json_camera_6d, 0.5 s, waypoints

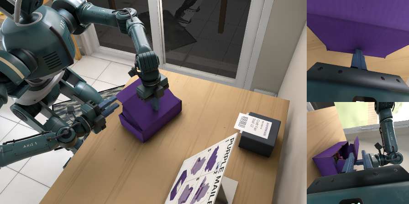R -144 2 966, 68 -55 48, -13 -74 -66, 24. L 10 16 989, 14 70 70, 76 -53 37, 0. Base. Camera 852, -9 -66 -74
{"right": {"position": [-0.144, 0.002, 0.966], "rotation": [-0.718, -0.386, 0.580, -0.135, -0.740, -0.659], "gripper": 0.024}, "left": {"position": [0.010, 0.016, 0.989], "rotation": [-0.632, -0.487, 0.603, 0.763, -0.527, 0.375], "gripper": 0.000}, "base": [0.000, 0.000, 0.000]}

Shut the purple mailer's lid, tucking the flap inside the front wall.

{"right": {"position": [-0.152, -0.015, 0.952], "rotation": [-0.673, -0.337, 0.658, -0.178, -0.790, -0.586], "gripper": 0.006}, "left": {"position": [0.010, 0.017, 0.993], "rotation": [-0.668, -0.462, 0.584, 0.732, -0.551, 0.401], "gripper": 0.000}, "base": [0.000, 0.000, 0.000]}
